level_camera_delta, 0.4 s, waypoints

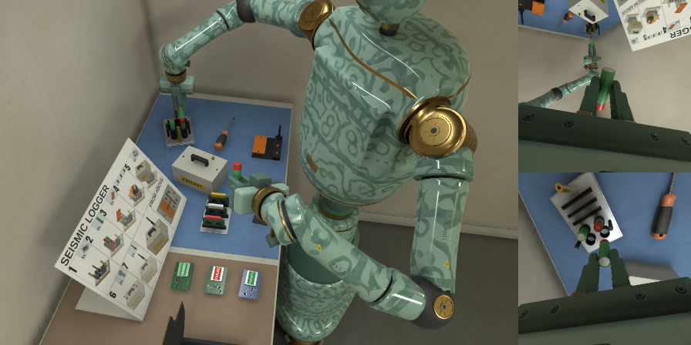R -244 875 1073, 0 100 -1, 100 0 -3, 17. L -16 630 525, -47 45 76, -88 -26 -38, 17. Base. Camera 1040, 4 75 66, 100 -5 0

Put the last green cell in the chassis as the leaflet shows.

R501536502500501499494 L500500500500500500494 B500500500
